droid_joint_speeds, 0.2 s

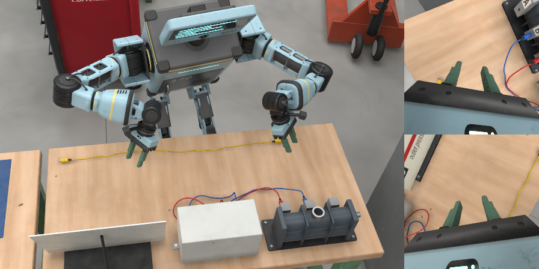R joints 153 57 -115 129 -101 99 -51, 456 -336 124, 25 -43 -87, -87 -49 -1, 47. L joints 114 42 -71 110 60 -111 99, 562 254 126, 37 30 -88, 66 -76 1, 46. Torso joints 325. Base. Camera 1615 -511 1677, -60 22 -77, 31 95 3

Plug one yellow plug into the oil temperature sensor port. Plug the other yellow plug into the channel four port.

[0.15, 0.68, -0.17, 0.24, -0.10, 0.28, 0.08, 0.57, 0.21, 0.04, -0.32, 0.19, 0.27, -0.17, 0.83, 0.59, -0.002, 0.000, 0.000, 0.00]
